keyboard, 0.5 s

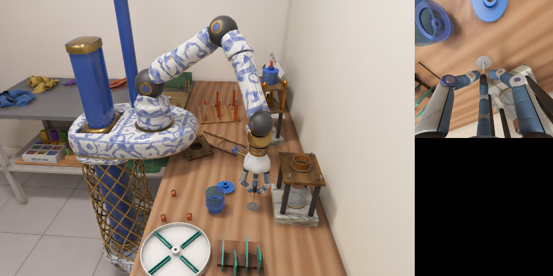R 157 671 745, 0 100 -2, 95 0 32, 18, tips 0 -16 147, 16 9 147, -14 8 147. Base. Camera 762, -1 53 85, 100 1 0

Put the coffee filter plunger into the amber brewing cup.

> x18 thumb 0 6 -2 index -6 -4 -3 middle 7 -4 -3
